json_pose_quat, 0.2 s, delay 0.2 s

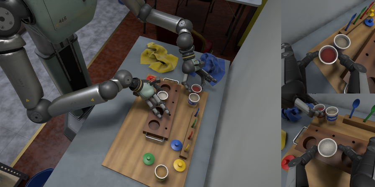R 533 73 894, 53 51 -67, 69 -73 -1, 54, tips 0 -37 145, 23 103 129, 0 35 146, -23 103 129. L 642 221 888, 63 -38 -68, -51 -86 0, 45, tips 0 33 145, 23 -98 133, 0 -30 146, -23 -98 133. Base. Camera 751 -401 1664, -33 46 -83, 81 59 1
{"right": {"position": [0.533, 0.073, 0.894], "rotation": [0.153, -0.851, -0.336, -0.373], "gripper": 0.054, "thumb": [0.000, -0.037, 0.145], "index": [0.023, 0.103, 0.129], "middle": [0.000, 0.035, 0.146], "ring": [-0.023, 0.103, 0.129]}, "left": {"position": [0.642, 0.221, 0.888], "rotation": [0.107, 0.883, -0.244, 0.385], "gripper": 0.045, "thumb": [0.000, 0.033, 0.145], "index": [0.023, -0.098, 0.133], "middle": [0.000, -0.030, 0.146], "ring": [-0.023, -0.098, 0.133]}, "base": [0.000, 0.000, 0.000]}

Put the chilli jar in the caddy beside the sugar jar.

{"right": {"position": [0.531, 0.071, 0.903]}, "left": {"position": [0.641, 0.222, 0.895], "gripper": 0.029, "thumb": [0.000, 0.017, 0.142], "index": [0.023, -0.090, 0.139], "middle": [0.000, -0.010, 0.141], "ring": [-0.023, -0.090, 0.139]}}
